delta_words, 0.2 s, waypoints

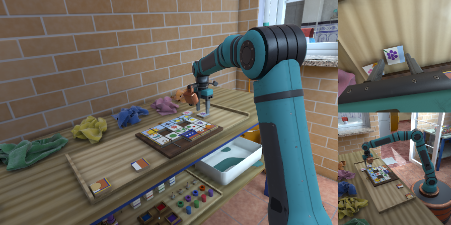R 149 405 1023, 0 100 -1, 62 0 -79, 58. Camera 457, -3 37 93, 100 9 0

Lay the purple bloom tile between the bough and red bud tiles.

R right 2 down 1 tipaway 0
